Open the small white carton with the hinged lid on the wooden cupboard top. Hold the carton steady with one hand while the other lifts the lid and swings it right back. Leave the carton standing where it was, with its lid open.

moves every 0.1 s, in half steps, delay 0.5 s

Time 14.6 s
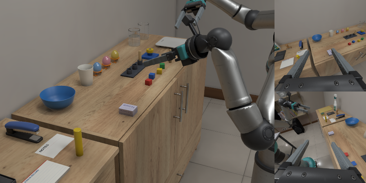C526 R544601613461548422424531557080e626603648 L508598512430544556563502577080e576628452

hold
Re505492504
Re510484507
Re513476511
Re515474511
R500500500500500500486e512472510 L500500500500500500460
R481512481495502509500e506498502 L491512508502500494460
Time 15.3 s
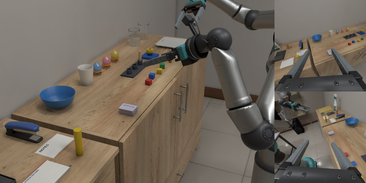C526 R544601613461548422424531557080e626603648 L508598512430544556563502577080e576628452

R455530456488502519500e495532490 L477528518504498489460
R441544441484504524500 L469536524503498484460
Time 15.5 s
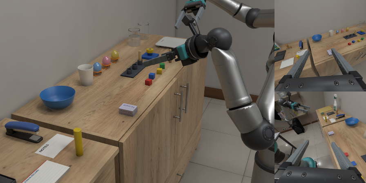C526 R544601613461548422424531557080e628600649 L508598512430544556563502577080e576628452

R441542441485508527500 L471538526502498486460
R447542443485512527500 L474538529502500486460
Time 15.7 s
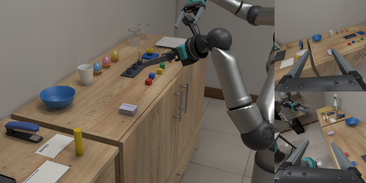C526 R544601613461548422424531557071e629597651 L508598512430544556563502577071e576628452

R449540444484514524500 L473536531500500485465
R448540446484516522500 L473536531499498485500
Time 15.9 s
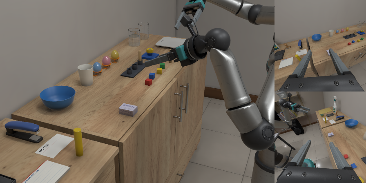C526 R539604609457542420423529557066e629600650 L506601514432547556563499578053e575627452

R452540447487518521500 L475536532498498487500
R455540450488520519500 L475536532496498486500
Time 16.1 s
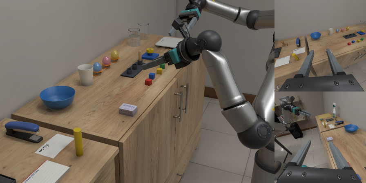C526 R533609602451533419422524557066e627606647 L502605517434550556562495578035e574627453

R456540453486522517500 L475536532496498486500
R458538455487524515500 L475536532494496487500
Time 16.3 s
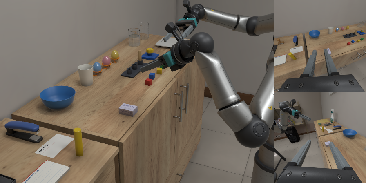C526 R527613596444523420423520560066e627613644 L500609520437554556562491578017e571626455

R460538454490528512500 L477538533492496487500
R461538458493530510500 L477538533491496489500
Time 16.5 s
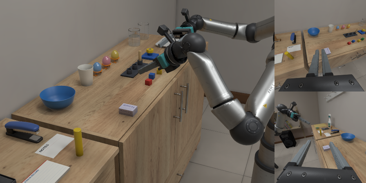C526 R522617590438515423425517564066e626620640 L497613524440557555561488579000e568625457

R465538459491530508500 L478538531491496489500
R466540462492532504500 L478538531489496488500
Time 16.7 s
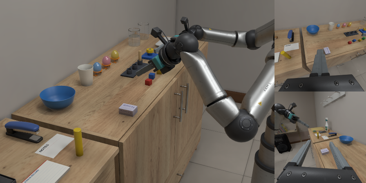C526 R517622585431506428429516569066e625626635 L494617527442562554559486579000e565625459

R468536462495532503500 L478538531487494489500
R472534464496532501500e456470513 L479538527487494489500
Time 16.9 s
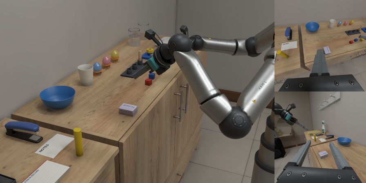C526 R512626580424500435436516575066e624632630 L491621531445566551557486581000e561624463

R476538469499534497500e448470506 L479536525486494491500
R478546476502536492500e454492479 L482536524483494493500
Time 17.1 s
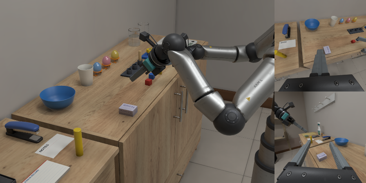C526 R508630575417496444444516581066e624637624 L489625534447570547555486582000e558624467

R484544472503536490500e464512455 L484534522483496493500
R488544471504534489500 L486532519483496493500
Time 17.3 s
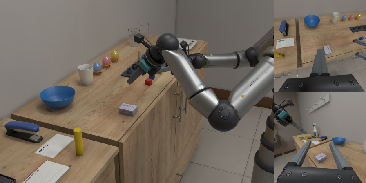C526 R505634571411494454454517587066e621637622 L486630538449575543553488584000e555623472

R493544470505534485500 L486532517483494495500
R496546473508534482500 L489530513482494496500
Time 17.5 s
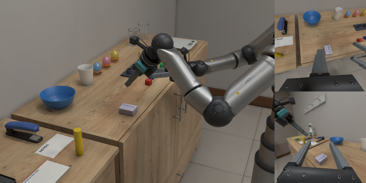C526 R502638567406494466465518592066e616634623 L484634540451579537551491586000e552623477

R499544477509532480500 L490528512482494496500
R500542479509530478500 L490526512482494496500e485482529
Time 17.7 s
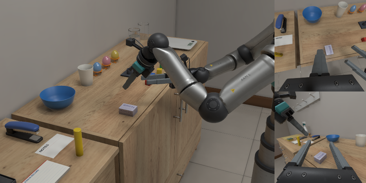C526 R500642564402497479478518596066e612635618 L482638543453582531549495587000e550622481

R502540482512528476500 L489526513482494496500e482474524
R501538484512526476500 L488526511484494497500e482474524
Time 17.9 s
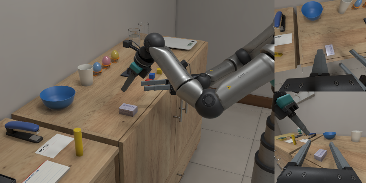C526 R499647561400503491492517598066e609638611 L480641545454585525547499588000e548621486

R500534485512526476500 L490526512484494499500e485476527
R499524489508518482500 L493518508488496498500e491482522
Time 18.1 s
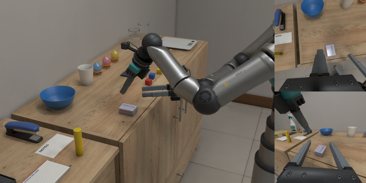C526 R499652558401510503505514599066e606639604 L479644546455588518545505589000e547620490

Le495492509
R502500501501502498500
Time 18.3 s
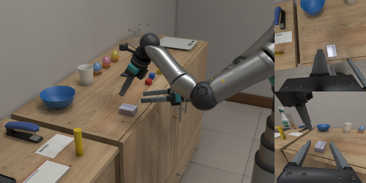C526 R499657556403519514516509598066e604640596 L478647547456589511543510590000e545617492

L500500500
hold
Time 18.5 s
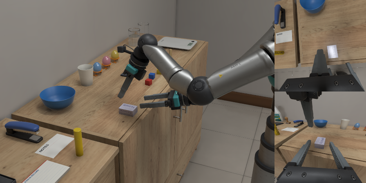C526 R499660554407526525526502596066e601640589 L477650549457590504541516590000e543615495

R498500499
R489514503500498500500 L500518500500498500500
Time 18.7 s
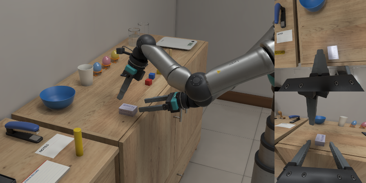C526 R499662553409529528529500596066e600639586 L477651549457590502541517590000e543614497

R475530507 L502542501
R468534509500498500500 L501552503500498500500
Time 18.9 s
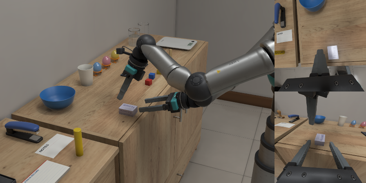C526 R500662554409529528530500595066e600640586 L477651549457590502541517590000e543614496

R468528509 L500548500
R472522510 L502542501
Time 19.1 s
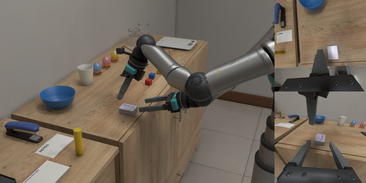C526 R499662554409529528530500596066e600640586 L477651549457590502541517590000e543614496

R475514507 L502540501500498500500
R484508505 L500526500
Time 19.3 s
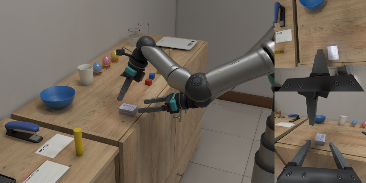C526 R497665554409529528529500596066e599639585 L477655549457590502540517590000e544615497

hold
hold
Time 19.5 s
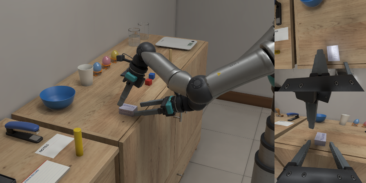C526 R493668555408529527528500596066e598638584 L477661549457590502539517590000e545617497

R500500500500500500471
hold
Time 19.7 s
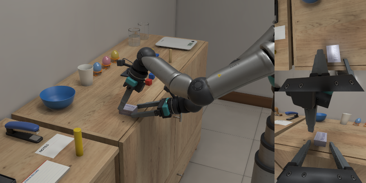C526 R490670556408529527528500596066e596636582 L477665549457590501539517590000e546619497

R498500499
hold
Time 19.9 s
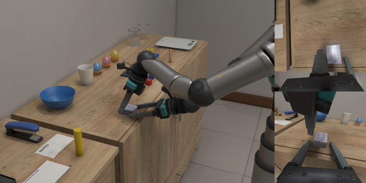C526 R490670556408529527528500596066e596636582 L477666549457590501539517591000e546619497

hold
hold
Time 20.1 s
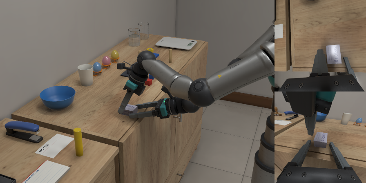C526 R490670556408529527528500596063e596636582 L477666549457590501539517591000e546619497

hold
hold
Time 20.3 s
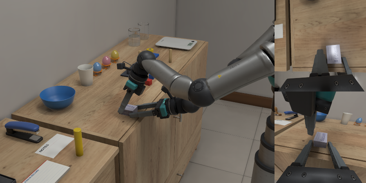C526 R489670556408529527528500596046e596636581 L477666549457590501539517591000e546619497

R500500500500500500490 L503514505
L503524509
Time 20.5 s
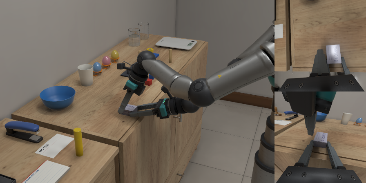C526 R489670556408529527528500596044e595636581 L477666549457590501539517591000e546619497

L505516512
L505498510
L504488508
L502484507
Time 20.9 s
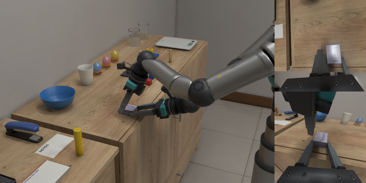C526 R489670556408529527528500596043e595636581 L477667550457590501539517591000e546619497

L502482507500502500500
L502480507
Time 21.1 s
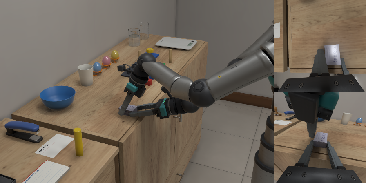C526 R489670556408529527528500596043e595636581 L477669551457590501539517591000e546620498

L504476508
L505474512
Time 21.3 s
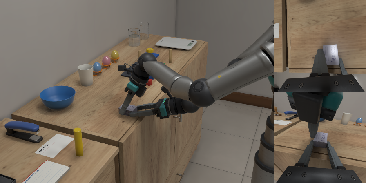C526 R489670556408529527528500596043e595636581 L478668552457590501539517591000e546620499

L507474517
L509474524e491480510
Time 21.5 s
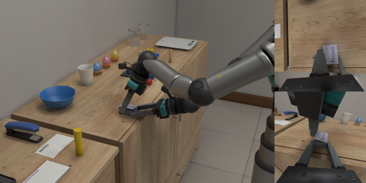C526 R489670557408529528529500596043e595636581 L478666552457590501539517590000e546619499

L514478534e487474515
L515484538
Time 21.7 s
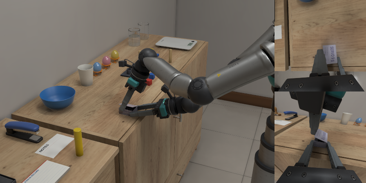C526 R489670557408529527529500596043e595636581 L478664553457590501539517590000e545618499

L518494542
L518502542e499492529
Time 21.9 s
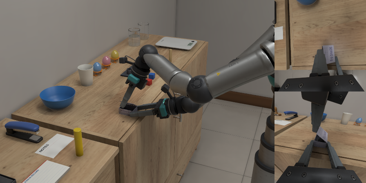C526 R489670556408529527528500596043e595636581 L479661555457590501539517590000e545617500

L518516537e499490523
L512524529
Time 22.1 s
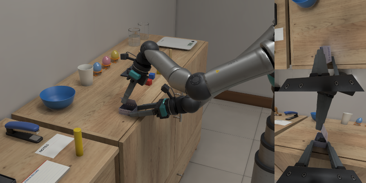C526 R489670556408529527528500596043e595636581 L481658558457590502539517590000e543614502

L508526519
L506520513
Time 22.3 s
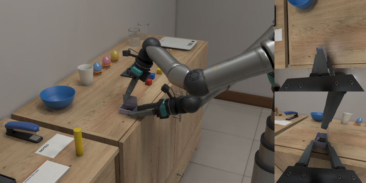C526 R489670556408529527528500596043e595636581 L483657563457590502539517590000e543614505

L505502506
L504484501
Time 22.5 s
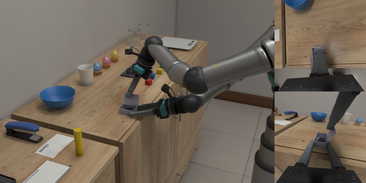C526 R489670556408529527528500596043e595636581 L485659567457590501539517590000e543613508

L504472499
L506470500
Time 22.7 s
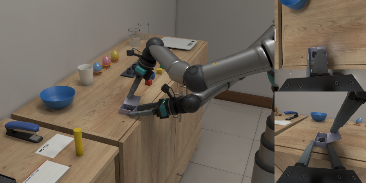C526 R489670556408529527528500596043e595635581 L485662569457590501539517590000e544613510

L504482499
hold
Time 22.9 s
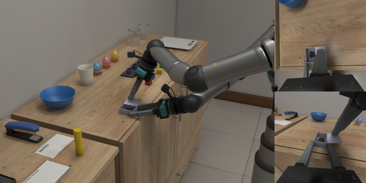C526 R489670556408529527528500596043e595635581 L486662570457590501539517590000e544614510

hold
R500500500500500500537 L502480494
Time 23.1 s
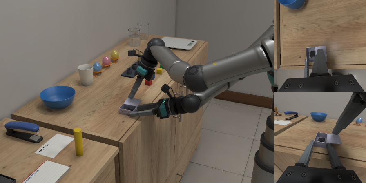C526 R489670556408529527528500596043e595635581 L487659570457590502539517590000e543613510

L504462489500500500540
L504456480500500500540
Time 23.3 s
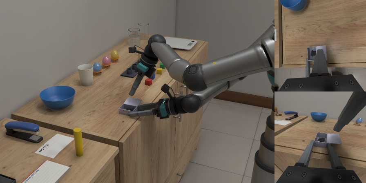C526 R489670556408529527528500596043e595635581 L487657570457590502539517590000e543612510

R504498499 L506462475500500500540e488482471
R523494493 L510466470500500500540e488480465
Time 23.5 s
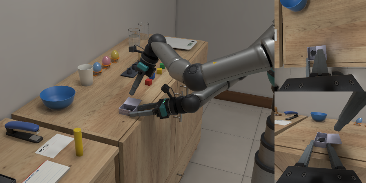C526 R489670556408529527528500596043e595635581 L487657570457590502539517590000e543612510

R546488487 L513470466500500500540e491484462
R558472483 L513470464500500500540
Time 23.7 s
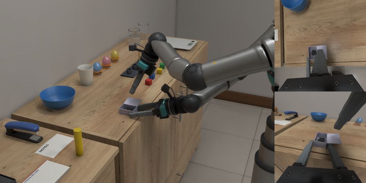C526 R489670556408529527528500596058e595635581 L488653569457590502539517590000e542611508

R560458483 L512472462498500499540
R555442484 L510472463498500499537
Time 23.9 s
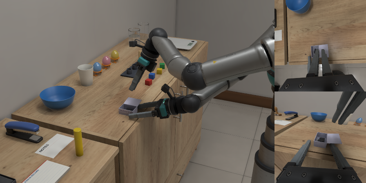C526 R490670556408529527528500596076e596636582 L488649566457590502539517590016e541609505

R551438485 L508474467
R530458491 L507484479
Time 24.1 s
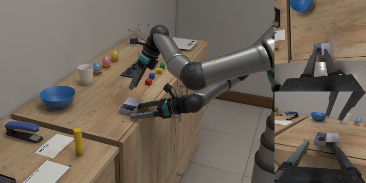C526 R493669555408529527528500596080e597637582 L489646564457590502539517590030e540608503

R509488497 L502494492
R500500500
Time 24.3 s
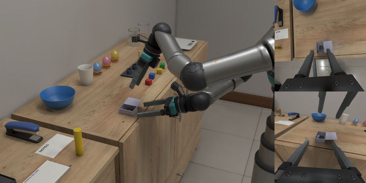C526 R501664553408529527528500596080e602641587 L491642559456590502539517590052e540606497

hold
hold
